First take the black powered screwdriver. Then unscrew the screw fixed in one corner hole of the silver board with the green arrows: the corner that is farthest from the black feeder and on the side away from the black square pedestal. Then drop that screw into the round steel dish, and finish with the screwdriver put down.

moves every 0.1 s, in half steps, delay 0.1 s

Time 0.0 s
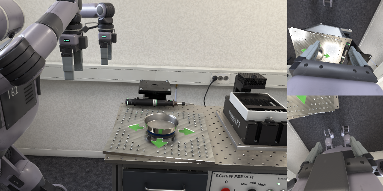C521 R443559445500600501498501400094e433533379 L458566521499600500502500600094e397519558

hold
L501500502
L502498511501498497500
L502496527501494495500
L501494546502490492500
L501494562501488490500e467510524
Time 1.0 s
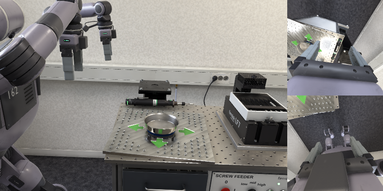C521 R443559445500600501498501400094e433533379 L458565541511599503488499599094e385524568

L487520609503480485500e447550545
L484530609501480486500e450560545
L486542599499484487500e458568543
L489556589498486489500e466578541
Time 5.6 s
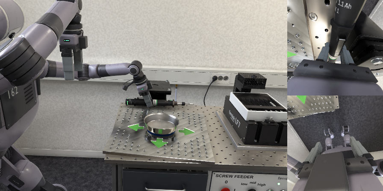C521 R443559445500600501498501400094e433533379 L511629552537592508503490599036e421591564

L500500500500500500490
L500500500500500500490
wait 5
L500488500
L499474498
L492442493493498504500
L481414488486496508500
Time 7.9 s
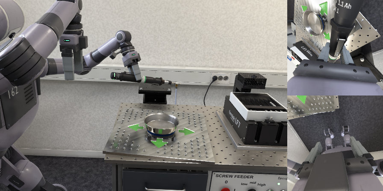C521 R443559445500600501498501400094e433533379 L493590531533588467460545580036e419583568

L475456457470476504500
R500500500 L475456457469476506500
R505502504502498492500e491486496 L477456453471476510500
R510504513502496483494e483474494 L479456452470478513500
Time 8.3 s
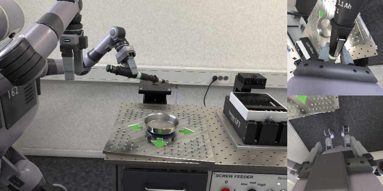C521 R444559445502600501499501400094e432532378 L487580520536581454442558557036e418584568

R516506519503496473500e476466495 L481456451471480514500
R520508523503494466490e476466495 L482458453472480516500
R523508524504494463500e479474496 L484458449472482519500
R523508524504494463497 L484458449472484519500
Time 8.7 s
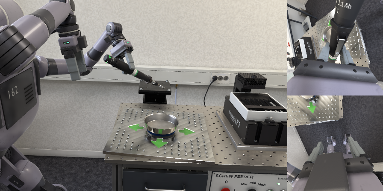C521 R447561449521598503503503400084e429527378 L484573511534576445429560538036e420584566

R522508526506494462500 L486460448471486522500
R522508526505492460496 L489460449472486523500
R521506525503492461500 L490460448472488523500
R521506525504494463496 L491460449472490523500
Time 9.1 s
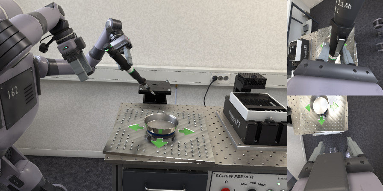C521 R453563455550586508509504401077e426523379 L481564499528568432415551516036e426583561

R521506525504494463500 L492464451473490525500
R521504525504494463497 L491464449474492527500
R521504525503494461500 L492462447474492527500
R520504526505494460496 L494462450474492527500
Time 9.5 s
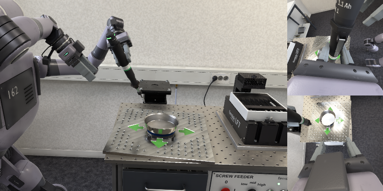C521 R457564461571570513515503401070e425522381 L479557488520559421406534502036e431582556

R520502526504492463500 L494464450474492527500
R518502527504492463496 L494462450474492527500
R520502526504494463500 L494462450474492527500
R517502525504494463500 L495462452474492527500
